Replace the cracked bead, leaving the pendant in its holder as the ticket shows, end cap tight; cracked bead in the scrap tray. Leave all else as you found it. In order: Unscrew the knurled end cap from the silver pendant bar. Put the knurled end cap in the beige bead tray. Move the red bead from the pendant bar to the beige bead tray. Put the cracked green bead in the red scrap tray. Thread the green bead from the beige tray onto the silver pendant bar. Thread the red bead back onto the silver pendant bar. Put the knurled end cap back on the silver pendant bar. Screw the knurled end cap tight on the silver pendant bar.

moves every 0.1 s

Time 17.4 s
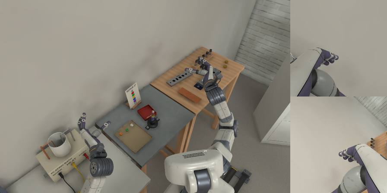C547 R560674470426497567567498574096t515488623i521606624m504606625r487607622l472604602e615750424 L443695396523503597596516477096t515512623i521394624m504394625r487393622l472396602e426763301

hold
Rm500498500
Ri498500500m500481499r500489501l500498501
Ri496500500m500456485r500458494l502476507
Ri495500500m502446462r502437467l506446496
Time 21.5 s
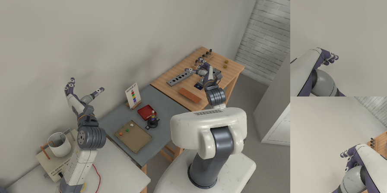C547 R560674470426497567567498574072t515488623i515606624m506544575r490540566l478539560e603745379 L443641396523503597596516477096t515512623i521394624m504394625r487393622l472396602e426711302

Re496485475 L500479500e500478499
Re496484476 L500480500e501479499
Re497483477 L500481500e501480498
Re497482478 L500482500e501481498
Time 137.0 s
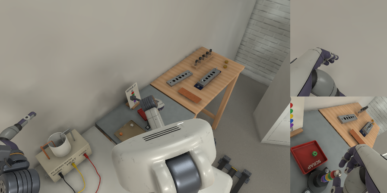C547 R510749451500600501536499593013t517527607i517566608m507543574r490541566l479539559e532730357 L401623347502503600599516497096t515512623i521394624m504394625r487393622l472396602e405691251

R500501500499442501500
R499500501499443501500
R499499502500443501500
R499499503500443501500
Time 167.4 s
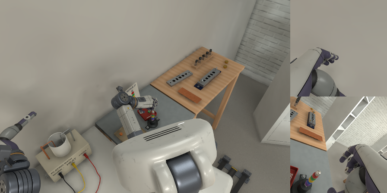C547 R504729442532594515585465539043t515507619i515586619m506544574r490540566l479539560e503723358 L402623347502503600599516497096t515512623i521394624m504394625r487393622l472396602e405691251

R494490490504481493500
R494490490504481494500e526513486
R494491490504482494500e527511488
R496493492503485495500
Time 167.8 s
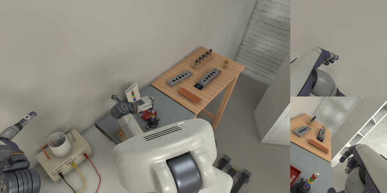C547 R502725438534590528570456556043t515507619i515586619m506544574r490540566l479539560e514728352 L402623347502503600599516497096t515512623i521394624m504394625r487393622l472396602e405691251

R497496495503489496500
R498497497502494498500
hold
hold
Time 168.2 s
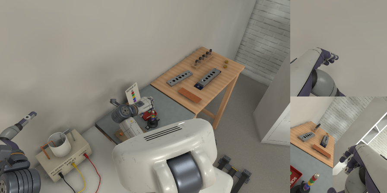C547 R501724438534588533564453561043t515507619i515586619m506544574r490540566l479539560e518729350 L402623347502503600599516497096t515512623i521394624m504394625r487393622l472396602e405691251

hold
hold
hold
hold
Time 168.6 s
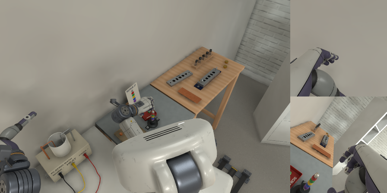C547 R501724438534588533564453561043t515507619i515586619m506544574r490540566l479539560e518729349 L402623347502503600599516497096t515512623i521394624m504394625r487393622l472396602e405691251

hold
hold
hold
hold
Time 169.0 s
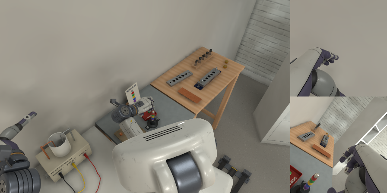C547 R501724438534588533564453561043t515507619i515586619m506544574r490540566l479539560e518729350 L402623347502503600599516497096t515512623i521394624m504394625r487393622l472396602e405691251

done
